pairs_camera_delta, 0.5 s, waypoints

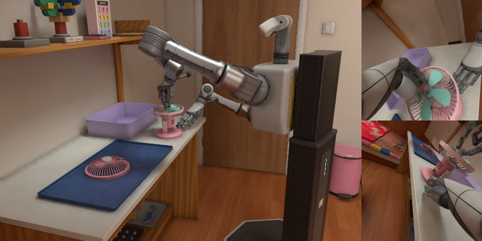R 81 42 1837, -2 96 27, -74 17 -65, 39, tips 30 105 101, 29 155 104, 5 166 110, -19 157 105. L -71 -91 1680, 2 95 30, 55 24 -80, 18, tips 15 -32 134, 26 -65 135, 6 -66 135, -11 -47 60. Base. Camera 594, -3 -95 -30

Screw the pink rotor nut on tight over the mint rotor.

R: position x=+1 y=+6 z=+2 rotation rx=+1.5 ry=+0.7 rz=-2.3 grip=-15 thumb thumb_x=+0 thumb_y=-1 thumb_z=+1 middle middle_x=+0 middle_y=-12 middle_z=+12 ring ring_x=+1 ring_y=-1 ring_z=+0 | L: position x=+0 y=+0 z=+0 rotation rx=+0.1 ry=+0.3 rz=-0.1 grip=+2 thumb thumb_x=+0 thumb_y=+1 thumb_z=+0 index index_x=+0 index_y=-1 index_z=+0 middle middle_x=+0 middle_y=-1 middle_z=+0 ring ring_x=+0 ring_y=+0 ring_z=+0 | base forward=+0 left=+0 turn_left=+0.0
